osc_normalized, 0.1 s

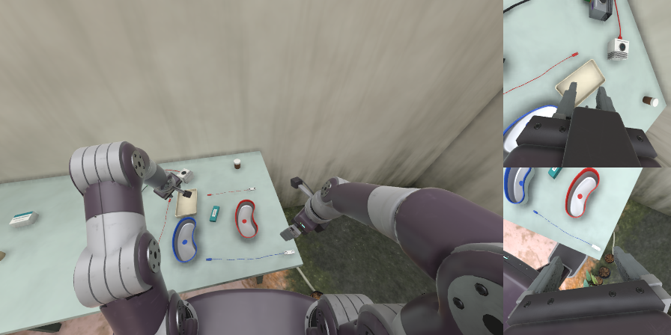R 306 -137 1064, 22 23 -95, 70 -71 -1, 94. L 531 344 957, 48 19 -86, 78 -55 31, 39. Base. Camera 24 0 1577, 73 0 -69, 0 -100 0

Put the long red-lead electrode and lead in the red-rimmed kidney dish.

[0.000, 0.000, 0.000, 0.000, 0.000, 0.000, -1.00, 0.043, 0.055, -0.035, 0.049, 0.010, -0.138, 0.34, 0.000, 0.000, 0.000]
